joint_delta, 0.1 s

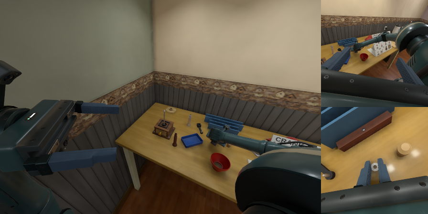R joints 11 65 -37 86 -159 66 101, 405 -598 16, 22 -61 -76, -94 -33 -1, 17. L joints 40 -8 -6 133 87 -105 172, 289 -13 468, -14 -97 -22, -99 15 -2, 110. Torso joints 465. Base. Camera 110 -36 613, 77 -34 -54, -41 -91 0

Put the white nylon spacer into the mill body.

R500502500503501498498492 L500500499499499500500500
